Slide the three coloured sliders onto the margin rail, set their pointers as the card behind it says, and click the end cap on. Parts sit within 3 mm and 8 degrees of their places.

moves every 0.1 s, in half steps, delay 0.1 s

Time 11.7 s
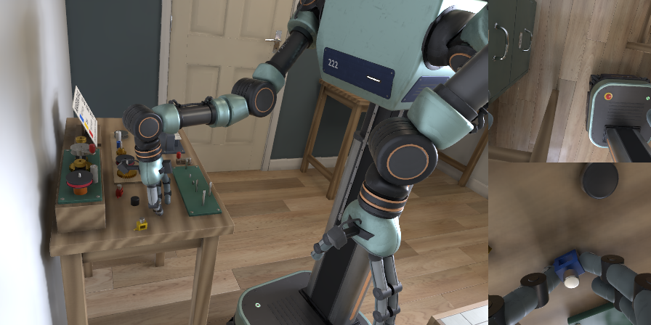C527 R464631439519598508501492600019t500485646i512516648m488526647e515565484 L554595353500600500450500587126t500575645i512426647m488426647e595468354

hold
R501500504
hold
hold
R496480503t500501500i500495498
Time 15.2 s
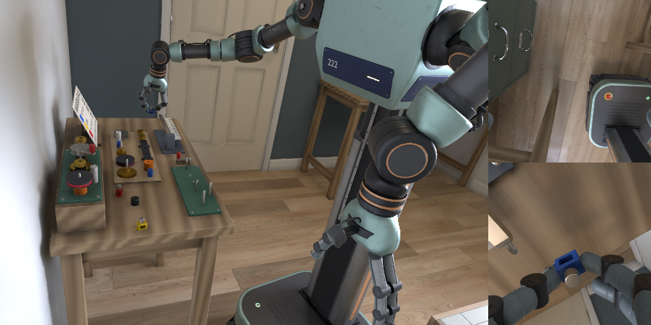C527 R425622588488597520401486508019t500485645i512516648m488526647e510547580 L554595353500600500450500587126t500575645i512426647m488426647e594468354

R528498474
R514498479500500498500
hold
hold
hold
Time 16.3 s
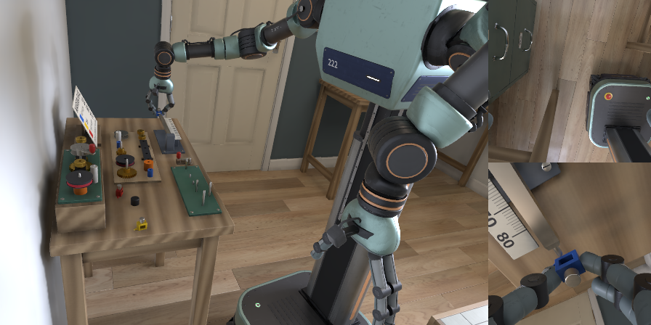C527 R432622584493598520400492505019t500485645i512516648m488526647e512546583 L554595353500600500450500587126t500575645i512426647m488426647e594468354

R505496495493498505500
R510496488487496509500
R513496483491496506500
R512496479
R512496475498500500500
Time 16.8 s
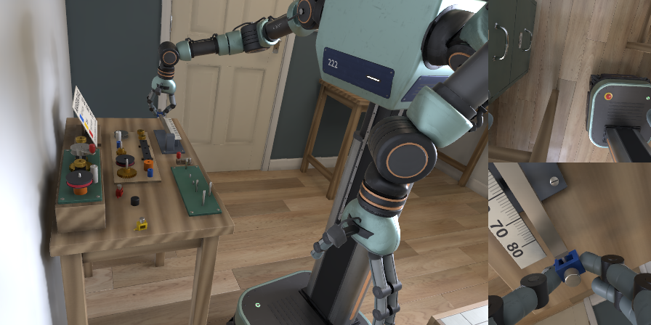C527 R433621581489598514401488503019t500485645i512516648m488526647e514541587 L554595353500600500450500587126t500575645i512426647m488426647e594468354

R511496473
R517498462
R523498449
R525498440t500501500i500495497
R527498436t500502500i500493496
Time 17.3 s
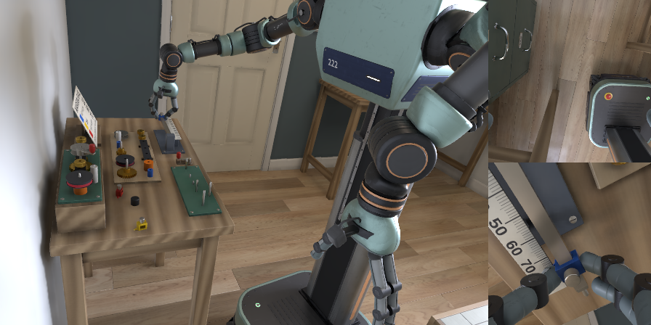C527 R437621571489598513401488504019t500485645i512516648m488526647e516541588 L554595353500600500450500587126t500575645i512426647m488426647e594468354

R527498436t500503500i500492496
R526498434t500505500i500489495
R527498436t500507499i500486495
R528498434t500509498
R528500434
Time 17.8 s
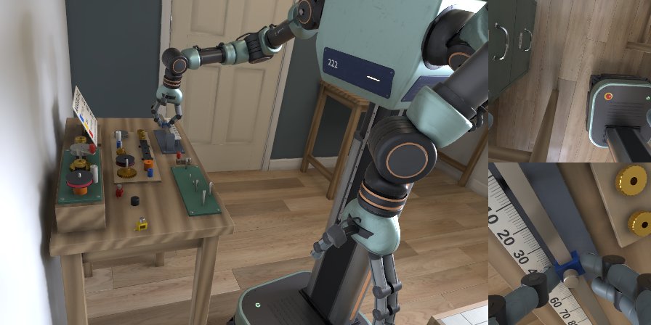C527 R444621553489598514401488504019t500485647i512516647m488526647e518549585 L554595353500600500450500587126t500575645i512426647m488426647e594468354

R525500438t500501498i500496499
R520498454t500502497i500493499
R512498469t500503496i500490498
R507500484t500505495i500489497
Rt500508496i500487496
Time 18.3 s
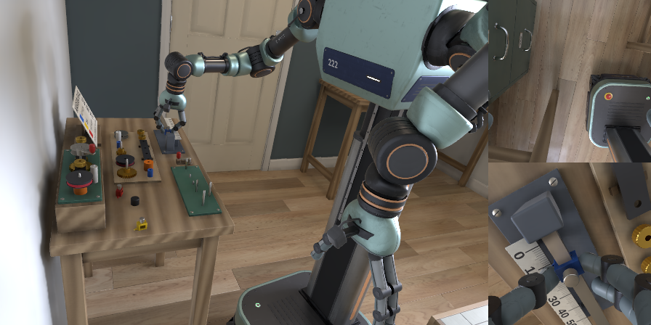C527 R449621540489598513401488504020t500483645i512515648m488526647e521559578 L554595353500600500450500587126t500575645i512426647m488426647e594468354

Rt500510496i500486494
hold
hold
Rt500503502i500498499
Rt500505503i500496498
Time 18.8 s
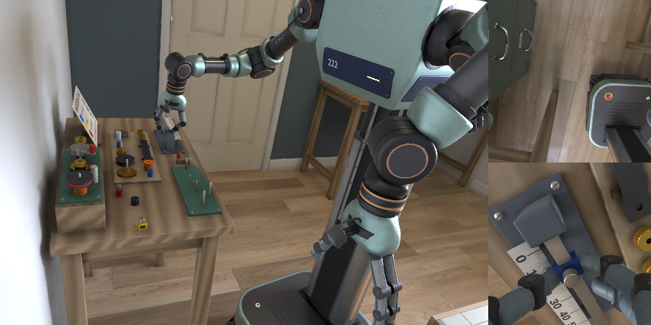C527 R449621540489598513401488504019t500484644i512515647m488526647e521560577 L554595353500600500450500587126t500575645i512426647m488426647e594468354

R503498504t500507502i500494497
Rt500509501i500491496
Rt500510498i500488495
Rt500510495i500486494
hold
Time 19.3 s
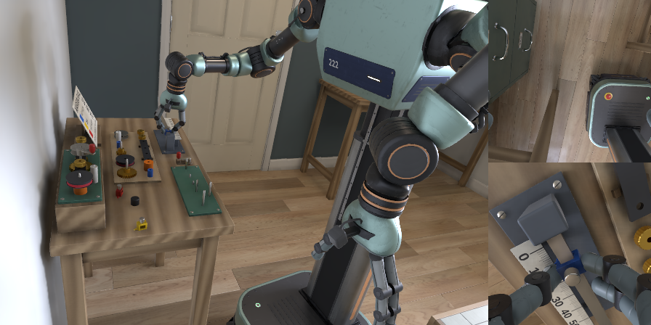C527 R449621540489599513401489504019t500486649i512517648m488526647e521559578 L554595353500600500450500587126t500575645i512426647m488426647e594468354

Rt500500499i500498500
Rt500500501i500501500
Rt500499501i500502500m500502500
Rt500498501i500503500m500503500
Rt500497500i500504500m500505500
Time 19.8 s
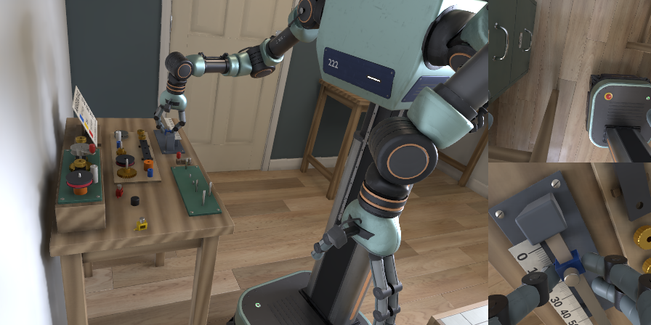C527 R449621540489599513401488504022t500484648i512518647m488527647e521559578 L554595353500600500450500587126t500575645i512426647m488426647e594468354

Rt500490499i500507500m500508500
Rt500483497i500508499m500510500
Rt500484496i500505499m500506500
Rt500494498m500501500
R502496500t500502500m500496500
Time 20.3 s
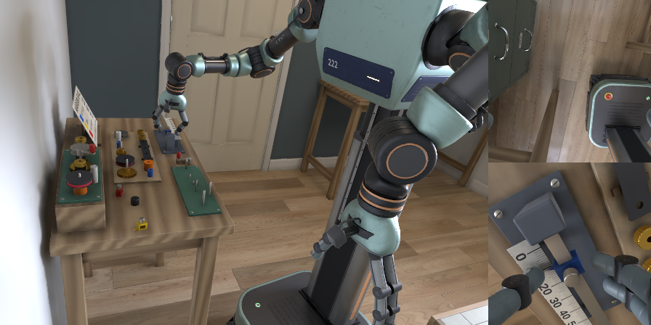C527 R449621541489599513401488504046t500468645i512526647m488537647e521559578 L554595353500600500450500587126t500575645i512426647m488426647e594468354

R502478500m500494500
R502460500m500493500
R503460495500498498500t500502500m500493500
R504470487497498496500
R501480463488492492500
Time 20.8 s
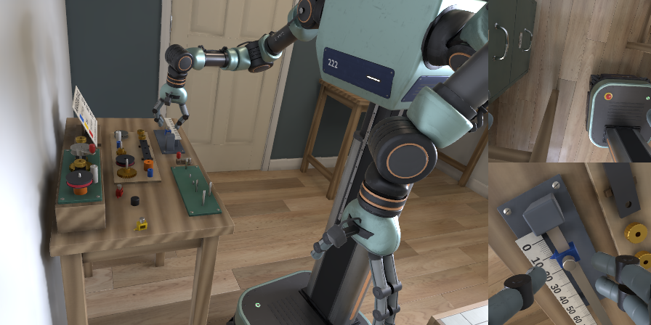C527 R449614539490599513401489503038t500472646i512526647m488529647e519555580 L554595353500600500450500587126t500575645i512426647m488426647e594468354

R502488435481486487500m500498500
R503492408477480484500
R504494391472476481500
R502496384468474480500
R502498384466474482500
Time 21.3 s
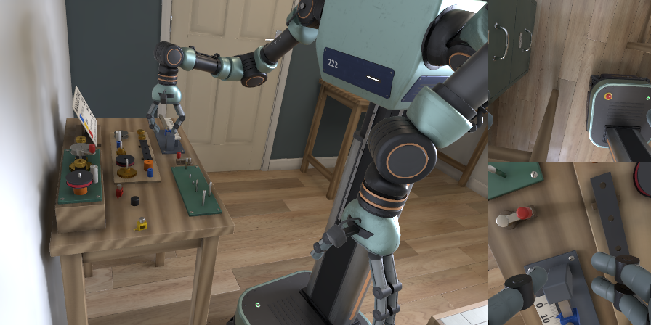C527 R450612516504600491401503487037t500472646i512526647m488526647e515565566 L554595353500600500450500587126t500575645i512426647m488426647e594468354

R502502382466472484500
R502504384466472484500
R502506382467472486500
R502510382470472491500
R502514382473472497500
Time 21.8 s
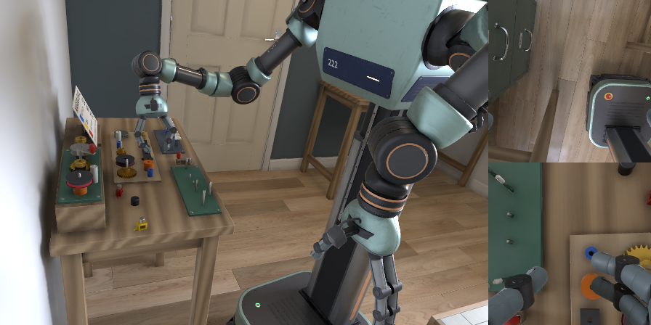C527 R450614483525590465409509459037t500472646i512526647m488526647e508572539 L554595353500600500450500587126t500575645i512426647m488426647e594468354

R503514385478472502500
R504512383479470508500
R506510381478470514500
R506510383481472516500
R508510391483476516500
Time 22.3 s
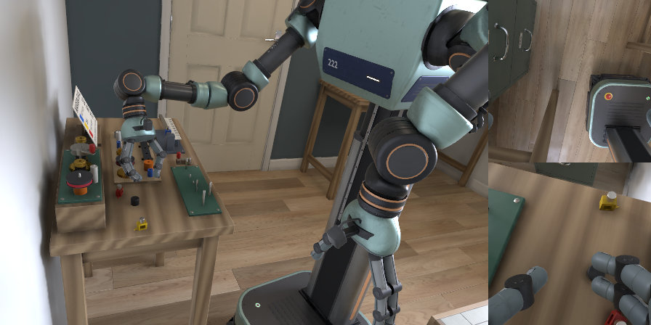C527 R451617450532583455425493435037t500472646i512526647m488526647e505570513 L554595353500600500450500587126t500575645i512426647m488426647e595468354

R508510401483478516500
R508510423486482513500
R509512451493490507500
R509516474
R507510493498500500500
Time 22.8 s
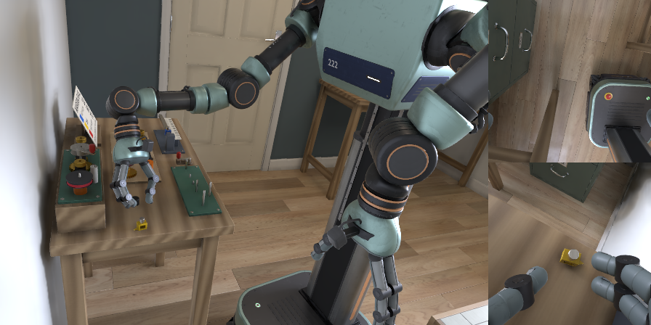C527 R453621428531581451438479425037t500472646i512526647m488526647e503564497 L554595353500600500450500587126t500575645i512426647m488426647e595468354

hold
R501498504
hold
R502500502
R505510495
R510520488
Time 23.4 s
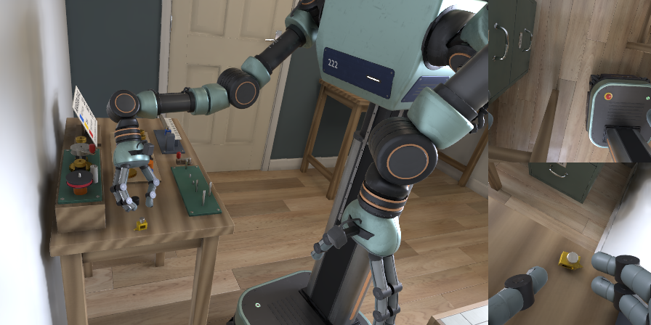C527 R453622427531581450437478425037t500472646i512526647m488526647e503563496 L554595353500600500450500587126t500575645i512426647m488426647e595468354

R512526486
R513528485
R512524486
R512520488
R507510495
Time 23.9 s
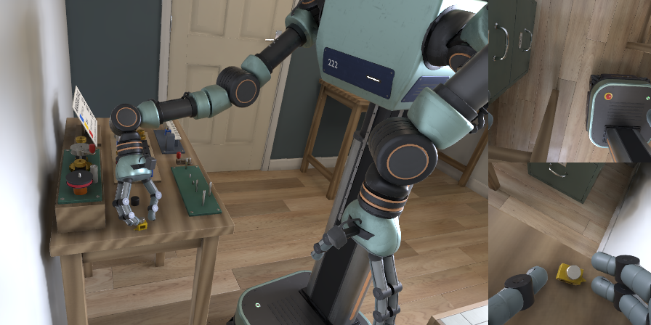C527 R456630423532581450437478425037t500472646i512526647m488526647e503561493 L554595353500600500450500587126t500575645i512426647m488426647e595468354

hold
hold
hold
Rm500493500
Rt500511500m500492501
Rt500510501m500492501
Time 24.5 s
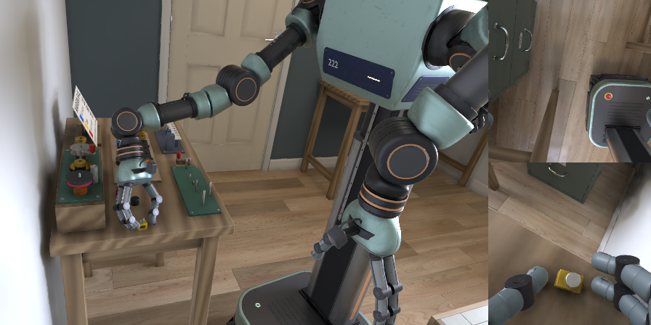C527 R457631421532581450437478425036t500473645i512526647m488525647e503560492 L554595353500600500450500587126t500575645i512426647m488426647e595468354

Rt500509501m500491500
Rt500505500
Rt500505500
Rt500506500m500493498
Rt500507500m500490497
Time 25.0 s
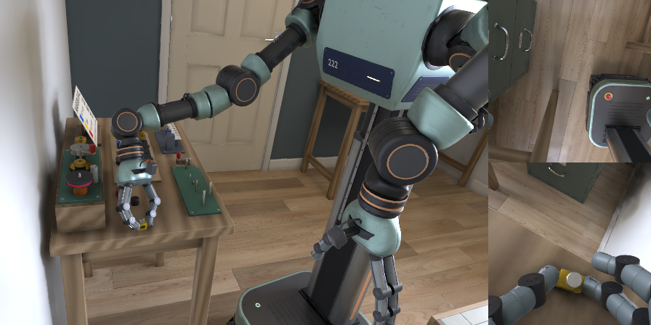C527 R457631421531581450437478425021t500483646i512526647m488516648e503560492 L554595353500600500450500587126t500575645i512426647m488426647e595468354

Rm500487495
Rm500486495
hold
Rm500486494
R501498504m500486494
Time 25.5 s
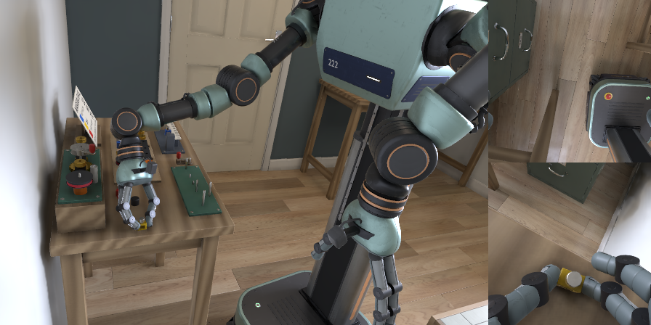C527 R457631422531581450437478425020t500484648i512526647m488515647e503560492 L554595353500600500450500587126t500575645i512426647m488426647e595468354

R496482513
R488466525
R485454529
R486454533502502500500
R481462548509514496500
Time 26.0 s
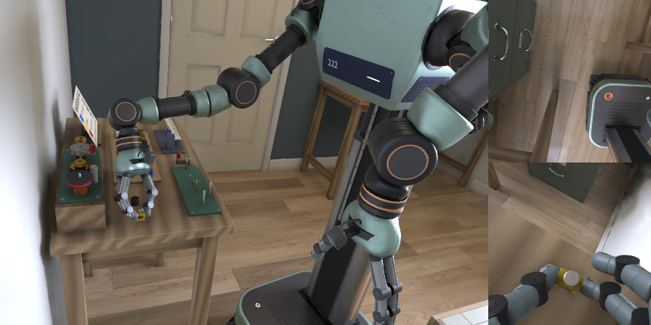C527 R454625425531581450437478425020t500483648i512526647m488514647e504563495 L554595353500600500450500587126t500575645i512426647m488426647e595468354

R476472568519526490500
R470478591528540485500
R468480608535552483500
R464480619538560485500
R464480619539564489500
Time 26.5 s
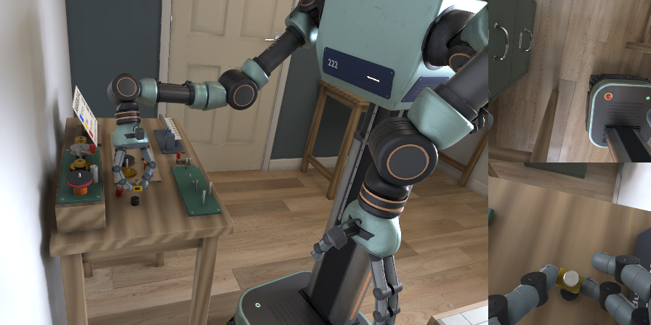C527 R447618446526588459417499445020t500483648i512526647m488514647e503567506 L554595353500600500450500587126t500575645i512426647m488426647e595468354

R464482619537564491500
R462484619533566494500
R461484615530566498500
R462482613529566501500
R459480616527568505500
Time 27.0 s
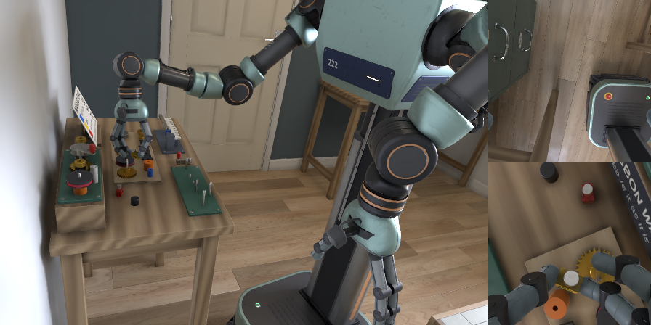C527 R436614478513597478401514505020t500483648i512526647m488514647e501569523 L554595353500600500450500587126t500575645i512426647m488426647e595468354

R459480616526566507500
R461480615522566510500
R461480615519566515500
R465484615517566517500
R467484616516566519500
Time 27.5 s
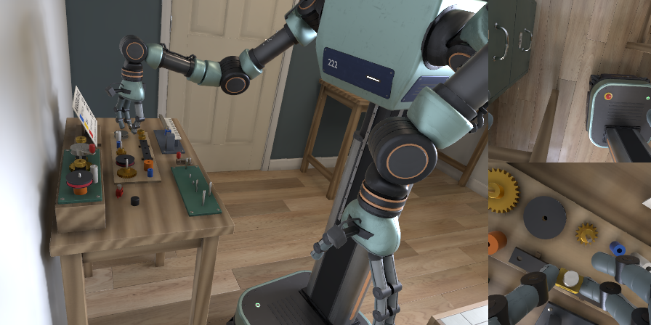C527 R424609511497600497424499565020t500483648i512526647m488514647e499565540 L554595353500600500450500587126t500575645i512426647m488426647e595468354

R472490619514566522500
R476494621513566524500
R484500621513566526500
R495506621511564526500
R503514622509564527500
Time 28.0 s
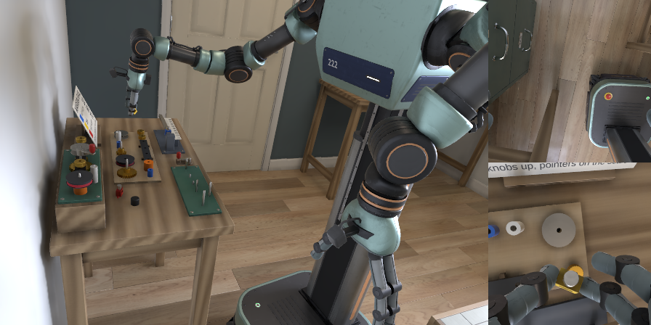C527 R416607544480596518479478595020t500483648i512526647m488514647e502560559 L554595353500600500450500587126t500575645i512426647m488426647e595468354

R512520618509562527500
R523528620509562527500
R529532611508558529500
R539536600508558529500
R545534577507550527500
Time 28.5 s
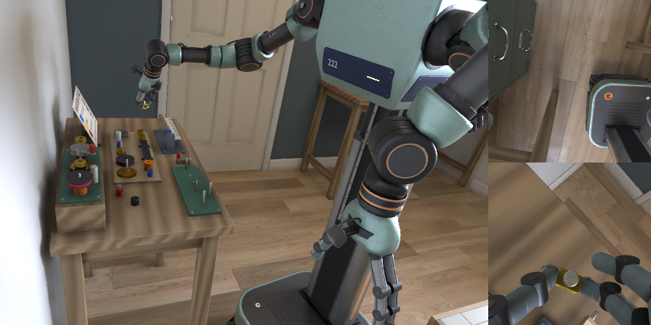C527 R419614577473588540541473587020t500483648i512526647m488514647e511554576 L554595353500600500450500587126t500575645i512426647m488426647e595468354

R544528540508538521500
R542520504505526515500
R534512477502516510500
R524502467
R514498477502502500500
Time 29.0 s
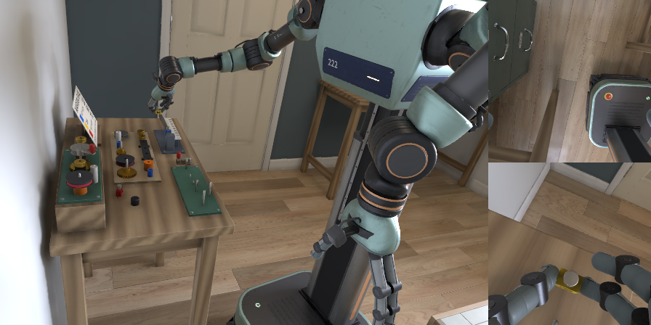C527 R430621586473581552571480568020t500483648i512526647m488514647e519554581 L554595353500600500450500587126t500575645i512426647m488426647e594468354

hold
hold
hold
R505496495499498506500
R508494486498494511500
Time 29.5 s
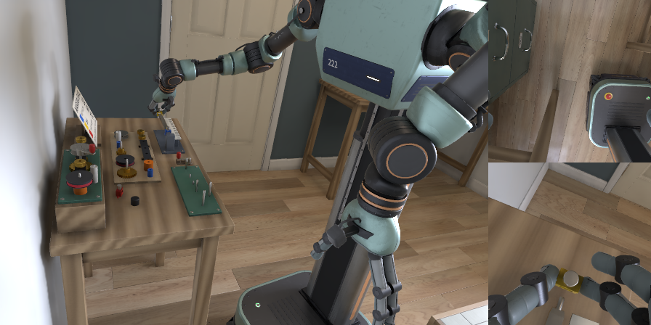C527 R431621583474580553571479567020t500483648i512526647m488514647e519556580 L554595353500600500450500587126t500575645i512426647m488426647e594468354

R511496482
R510498480498498502500
R510498480
R510498480
R513498471
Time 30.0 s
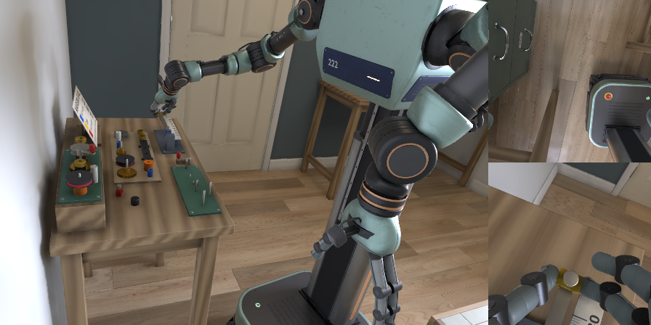C527 R433621578468580551570484569020t500483648i512526647m488514647e522555581 L554595353500600500450500587126t500575645i512426647m488426647e594468354

R518498458
R521498449
R521498449
R518498458
R513498473m500498500
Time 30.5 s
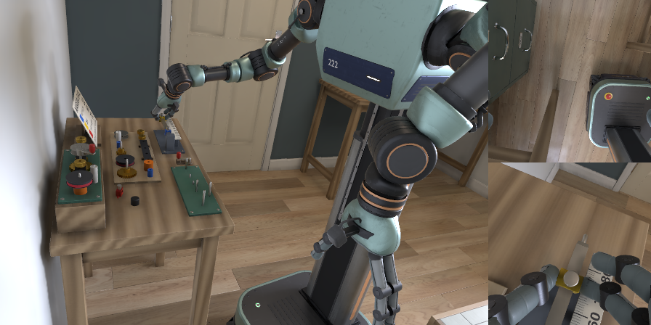C527 R437621567468580551570484569020t500483648i512526647m488514647e524562576 L554595353500600500450500587126t500575645i512426647m488426647e594468354

R506498489m500497500
Rm500495500
Rm500492498
Rm500489496
Rt500504499m500491497
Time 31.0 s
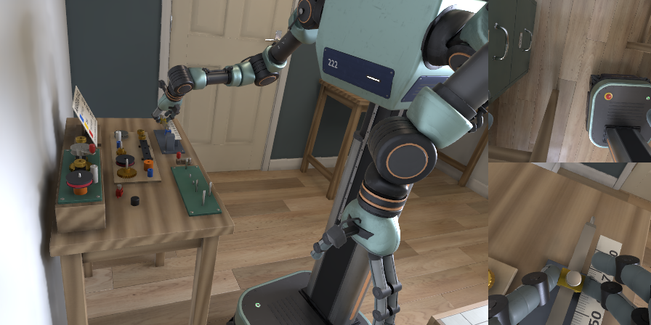C527 R439621563468580551570483569020t500484648i512526647m488516648e525565574 L554595353500600500450500587126t500575645i512426647m488426647e594468354

Rt500502500m500497499
Rt500499500i500501500m500502500
Rt500498499i500503500m500503500
Rt500497499i500504500m500504500
Rt500496499i500505500m500505500
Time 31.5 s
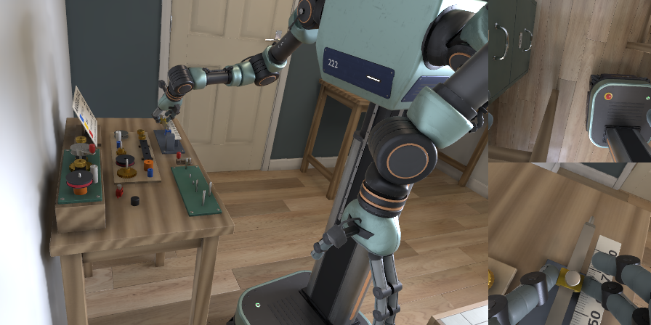C527 R439621563468580551570483569023t500482649i512527647m488517648e525565574 L554595353500600500450500587126t500575645i512426647m488426647e594468354

Rt500487498i500510500m500510499
Rt500490498i500507500m500508499
Rt500494498i500503500m500505499
Rt500500499i500497500
R502486500i500494500
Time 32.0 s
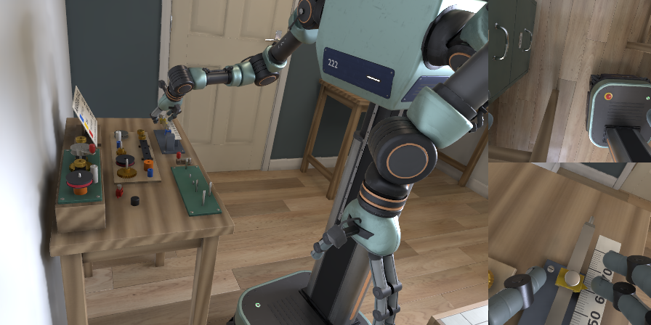C527 R439621563468580551570483569043t500471646i512536647m488526647e525565574 L554595353500600500450500587126t500575645i512426647m488426647e594468354

R502464500i500493500
R502458498i500493500
R502464491498500498500
R502474469495498497500
R503482442491496494500
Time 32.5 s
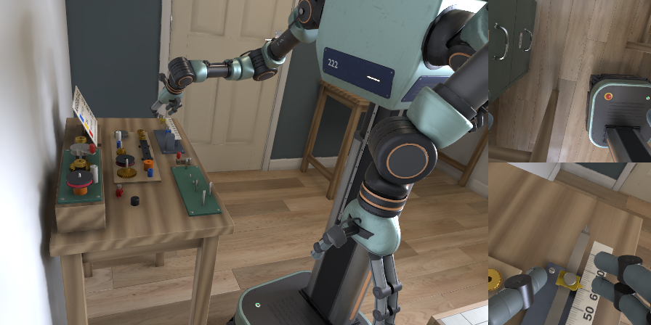C527 R439614562468580551570484570038t500472646i512528647m488526647e523561577 L554595353500600500450500587126t500575645i512426647m488426647e594468354

R504488416488494490500
R504490393484492489500
R505492385481492487500
R504494381481490485500
R502498380479490486500
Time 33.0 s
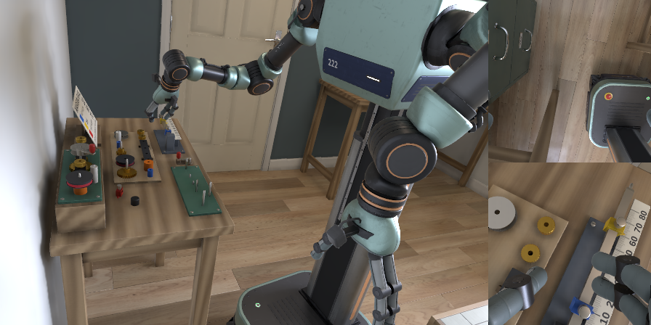C527 R440611538473589538564487575037t500472646i512527647m488526647e520572560 L554595353500600500450500587126t500575645i512426647m488426647e594468354

R498500382479490484500
R495504387479488484500
R492508383479484486500
R492510385482484489500
R494510385484484493500
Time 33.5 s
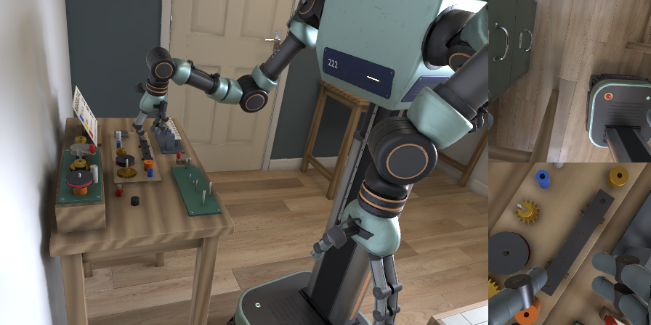C527 R439612504484597517553493584037t500472646i512527647m488526647e514577532 L554595353500600500450500587126t500575645i512426647m488426647e594468354

R496510383487484496500
R498508384490486500500
R499508386490486502500
R499510386492486501500
R499508400494488503500
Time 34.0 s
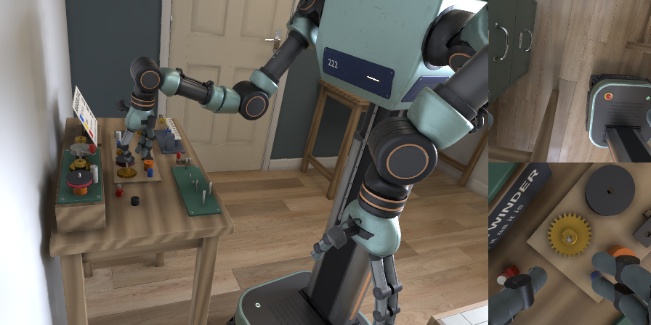C527 R437615471487599504540501591037t500472646i512527647m488526647e513575507 L554595353500600500450500587126t500575645i512426647m488426647e595468354

R500508423494490503500
R499512453494494503500
R499518482
R500518498
hold
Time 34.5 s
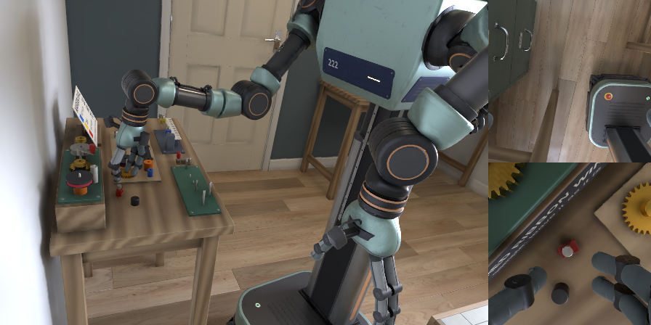C527 R437619453485599500533506594037t500472646i512527647m488526647e513570495 L554595353500600500450500587126t500575645i512426647m488426647e595468354

hold
R500498502
R500498502500498500500t500501500i500499500m500498500
R498506502t500503499i500498499m500497499
R498522502t500510497i500493498m500492498
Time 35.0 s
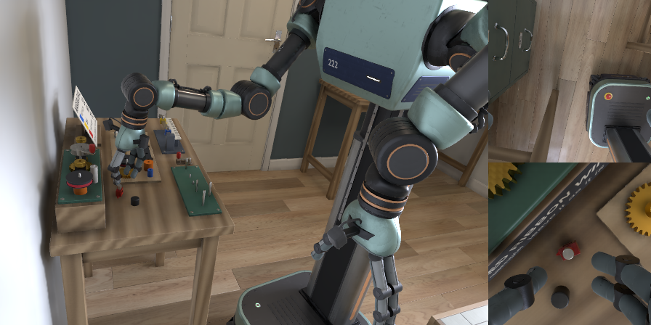C527 R436621453485599499533506594036t500473646i512526647m488526647e513570495 L554595353500600500450500587126t500575645i512426647m488426647e595468354

R498534500t500504499i500497499m500497499
R496538501t500510497i500492498m500493498
R494532501t500498501i500500501m500501501
R496526501t500503500i500497500m500497500
R498516502t500495502i500503501m500503501
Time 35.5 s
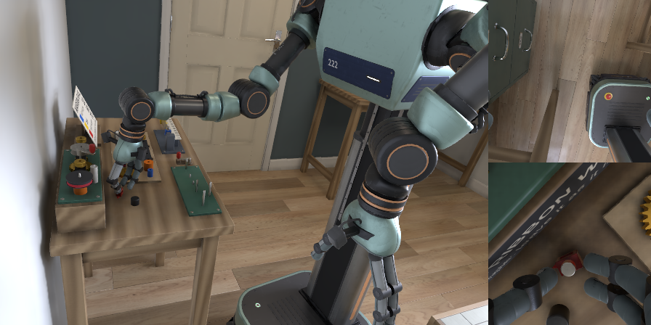C527 R435630453485599499533506594023t500480644i512520645m488520646e512570496 L554595353500600500450500587126t500575645i512426647m488426647e595468354

Ri500502501m500502501
Ri500502501
R502498502
Rt500501500i500499500
Rt500509500i500492500
hold
Ri500492500
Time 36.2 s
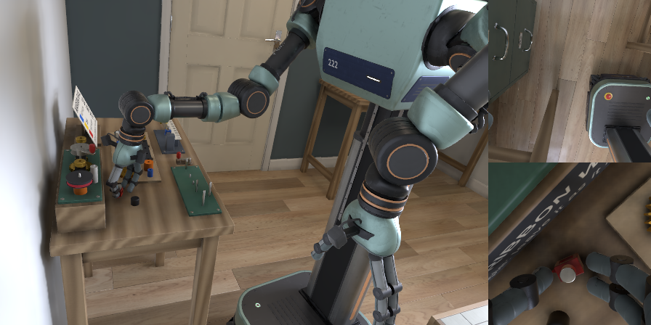C527 R435631453485599499533506594026t500479645i512521646m488522647e511569496 L554595353500600500450500587126t500575645i512426647m488426647e595468354

Rt500504500i500494500
Rt500505500i500491499
Rt500508500i500490499
Rt500509498i500489497
Rt500511497i500486495
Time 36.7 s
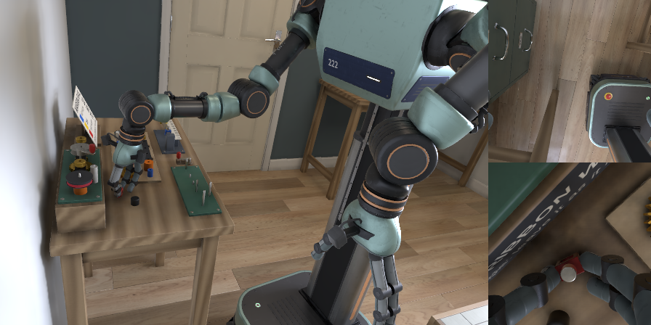C527 R435631453485599499533506594018t500484647i512516649m488522647e511569496 L554595353500600500450500587126t500575645i512426647m488426647e595468354

Rt500511495
Rt500512493
hold
hold
R502496502
R505478503
